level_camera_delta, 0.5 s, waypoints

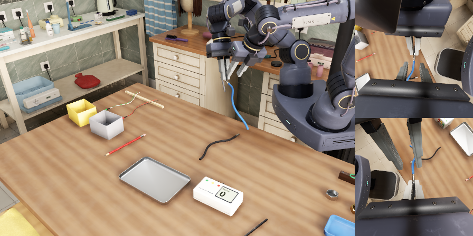R 156 486 1093, 8 89 -44, -94 -8 -33, 6. L 182 451 1047, -33 88 35, 92 21 33, 30. Camera 668, -2 51 86, 100 3 0

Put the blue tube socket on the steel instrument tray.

R500500500500500500494 L486540512500500500494
